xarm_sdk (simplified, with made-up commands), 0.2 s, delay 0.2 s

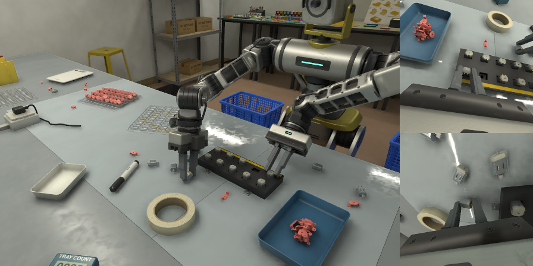R 621 -98 20, 26 17 -95, -97 0 -26, 27. L 477 83 40, 77 1 -64, 1 -100 0, 18. Base. Camera 1046 352 486, -64 -60 -48, -68 73 -2
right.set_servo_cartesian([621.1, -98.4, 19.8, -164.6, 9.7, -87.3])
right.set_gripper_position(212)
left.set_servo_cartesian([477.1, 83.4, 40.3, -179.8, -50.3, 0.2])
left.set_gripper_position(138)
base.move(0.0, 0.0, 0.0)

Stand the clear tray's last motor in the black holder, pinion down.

right.set_servo_cartesian([620.9, -98.3, 19.3, -164.3, 9.8, -87.3])
right.set_gripper_position(328)
left.set_gripper_position(223)
base.move(-0.1, 0.0, 0.0)
